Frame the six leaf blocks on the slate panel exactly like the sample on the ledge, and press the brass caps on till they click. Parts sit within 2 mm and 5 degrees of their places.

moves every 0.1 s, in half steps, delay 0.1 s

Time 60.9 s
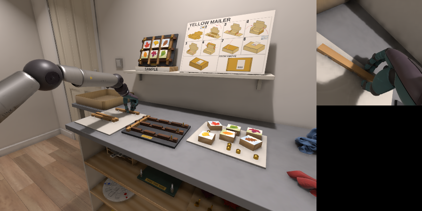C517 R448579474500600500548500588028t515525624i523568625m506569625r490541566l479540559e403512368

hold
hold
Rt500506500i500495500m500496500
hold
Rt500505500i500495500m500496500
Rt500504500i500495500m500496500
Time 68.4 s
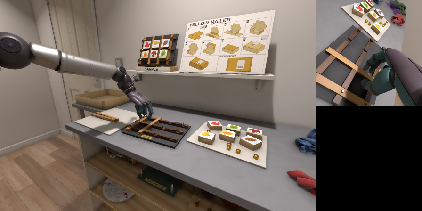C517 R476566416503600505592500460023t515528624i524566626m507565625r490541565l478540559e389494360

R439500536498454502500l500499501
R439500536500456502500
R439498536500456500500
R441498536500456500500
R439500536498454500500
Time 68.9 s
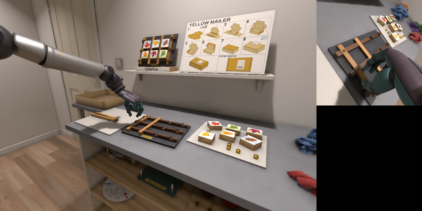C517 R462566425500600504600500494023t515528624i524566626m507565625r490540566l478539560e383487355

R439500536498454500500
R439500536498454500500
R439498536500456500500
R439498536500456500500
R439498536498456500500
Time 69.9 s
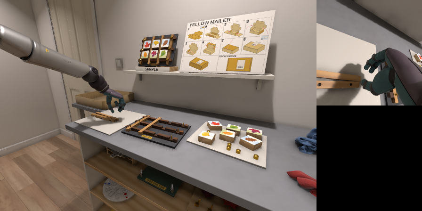C517 R434567442499600501579500561023t515528624i524566626m507565625r490540566l478539560e380482347

R439500536500456498500
R442506532500458498500
R458524524500468500500
R477542513500482500500
R491536504
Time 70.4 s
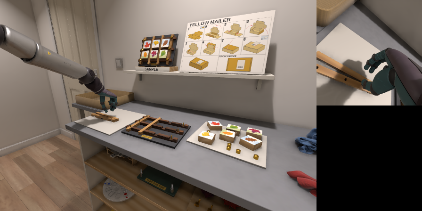C517 R422570450500600500557500582023t515528624i524566626m507565625r490540566l478539560e384482347

hold
hold
R501498496
hold
R498498500
R489498512507500497500
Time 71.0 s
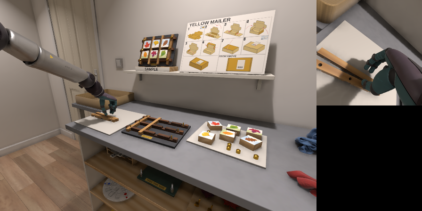C517 R421573450500600500556500583023t515528624i524566626m507565625r490540566l478539560e385483349

R478498526512500492500
R473502529514500491500
R478506524512500492500
R489510514507500495500
R496514507
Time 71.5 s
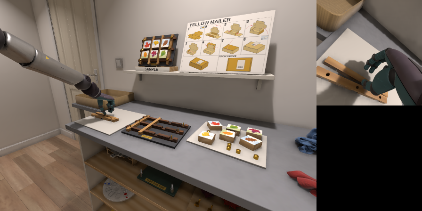C517 R417574456505600508555491583023t515528624i524566626m507565625r490540566l478539560e380484351

R506510510
R511504515
R515502518
R517502518t501503500
R512498513
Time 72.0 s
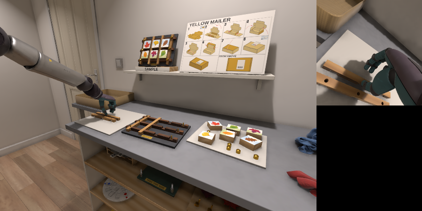C517 R419575459506599509555490583025t515525624i524566626m507565625r490540566l478539560e380486354

R509494506t501504500
R510488494498500502500
R513482480493500505500t500504500
R520486465490500508500t500501500
R525492460488500510500t500499500
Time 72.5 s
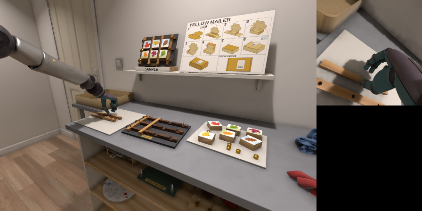C517 R421574459504600506556493583021t515529624i524566626m507565625r490540566l478539560e383487354

R519498469490500508500
hold
R502498492t500499500
hold
hold
R500506500500492500500t500498500i499502500m500503500
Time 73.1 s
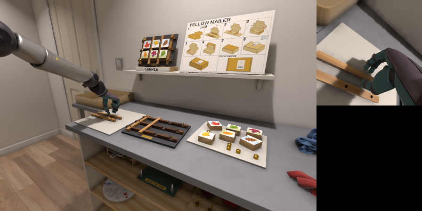C517 R424573454500600500556500583023t515528624i524566626m507565625r490540566l478539560e387486351

R502514502500484500500
R502526502500484500500t500498500
R502530500500490500500i500501500
R500522498
R500510498500498500500
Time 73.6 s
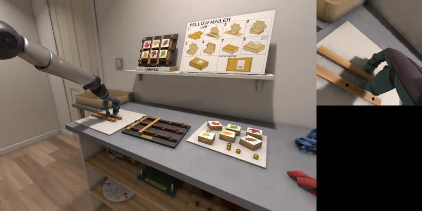C517 R424577454500600500548500587028t515525624i523568626m507568625r490540566l478539560e391488352

hold
hold
Rt500505500i500494500m500495500
hold
Rt500505500i500494500m500495500
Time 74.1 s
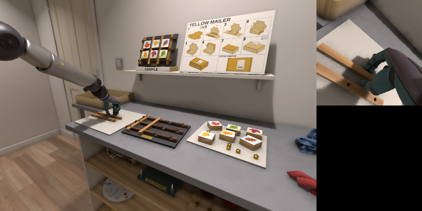C517 R424579454500600500548500588023t515528624i524565626m507566625r490540566l478539560e391488352

Rt500504500i500494500m500495500
Rt500504500i500494500m500495500
Rt500505500m500495500
Rt500500499i500499499m500497500
Rt500507498i499496498m499498499
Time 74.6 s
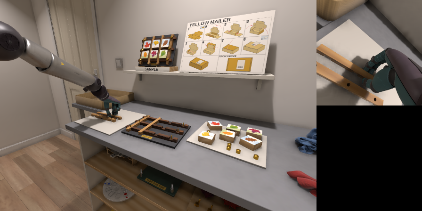C517 R424579454500600500548500588013t515531625i524559626m507559626r490540566l478539560e391488352

Rt501513496i499493498m499496498r500500497l501501498
Rt502517495i499492498m499495497
R499496496m500494497r500500497l501501497
R499476496i498491497r500500497
R501452496l501500498
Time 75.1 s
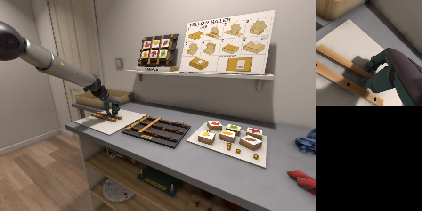C517 R424579454500600500548500588011t515533624i524558626m506559625r490540562l479540557e391488352

R512424492500506500500r500500497l500500498
R524412483500514500500
R542430468502526500500r500501497l500500498
R556464457502534500500
R566490451500540500500r500501498l500501498
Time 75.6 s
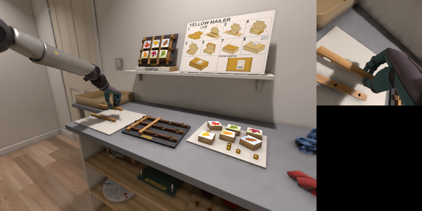C517 R429564451500600500557500582011t515532624i524558626m506559625r490541558l479540554e389484347

R570496450500542500500
R570498450500544500500
R571498448500544500500r500501499l500501499
R568498449500544500500
R570498450500542500500e505504505
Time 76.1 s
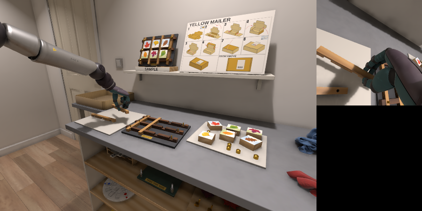C517 R445564440499600500581500559011t515532624i524558626m506559625r490542557l478541552e386482347

R570498450500542500500
R571500448500544500500
R571500448500544500500
R568498449500542500500
R570498450500542500500
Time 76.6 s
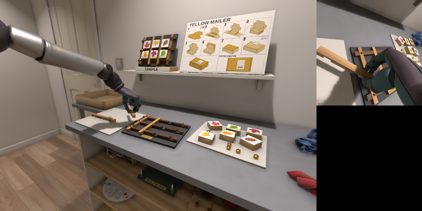C517 R461564429499600501596501529011t515532624i524558626m506559625r490542556l478542551e387484348

R571498448500542500500
R571498448500544498500
R569498447500544498500
R568498449500544500500
R570498450500542500500
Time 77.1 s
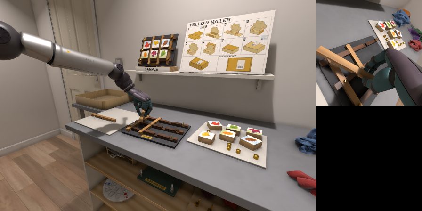C517 R477564418500600501600500495011t515532624i524558626m506559625r490542556l478542551e391488352

R570498450500542500500
R568500449500542500500
R568502449500542500500
R566506451500540498500
R549522464500530498500
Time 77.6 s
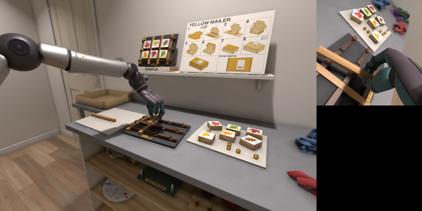C517 R493564407500600501593500462011t515532624i524558626m506559625r490542556l478542551e399495357

R527536477502518498500
R510530490500508500500
R503516495
hold
hold
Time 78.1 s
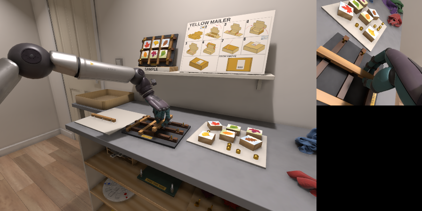C517 R498569404500600501588500452011t515532624i524558626m506559625r490542556l478542551e404501359

hold
R498508498503502495500
R498518498506506493500
R498528498506504493500
R498532498503502497500
R498528498
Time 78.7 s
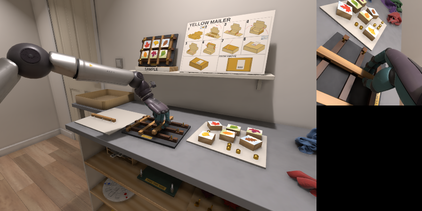C517 R498573404504600504587498450011t515532624i524558626m506559625r490542556l478542551e403501360

R498520498
R500514498
R500512498
R500508498
R498504498
